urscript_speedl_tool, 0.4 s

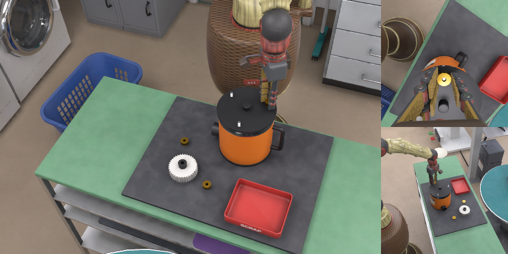R 163 1042 935, 1 100 0, 19 0 -98, 25. Base. Camera 2124, -5 78 63, 100 7 0

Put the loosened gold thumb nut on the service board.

speedl(in_tool([0.001, -0.003, -0.003, 0.00, -0.01, -1.98]), a=5)
rq_move(224)
set_base([0.000, 0.000, 0.000])
